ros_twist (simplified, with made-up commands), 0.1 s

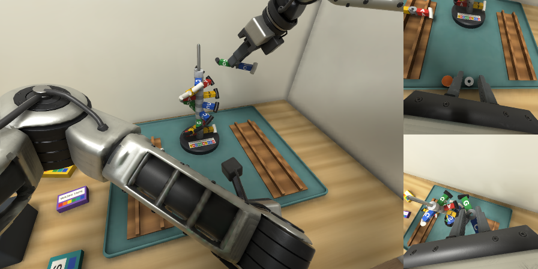R 583 -209 259, 53 37 -77, 58 -82 1, 23. L 300 -118 57, 64 -8 -76, -12 -99 0, 34. Base. Head -12 42. Camera 122 -18 430, 73 -16 -66, -21 -98 0

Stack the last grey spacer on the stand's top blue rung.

right_twist: {linear: {x: -0.004, y: 0.123, z: 0.153}, angular: {x: 0.00, y: 0.03, z: -0.74}}
right_gripper: {position: 0.000}
left_twist: {linear: {x: 0.000, y: 0.000, z: 0.000}, angular: {x: 0.00, y: 0.00, z: 0.00}}
left_gripper: {position: 0.034}
cmd_vel: {linear: {x: 0.000, y: 0.000}, angular: {z: 0.00}}
head: {pan: 0.00, tilt: 0.00}
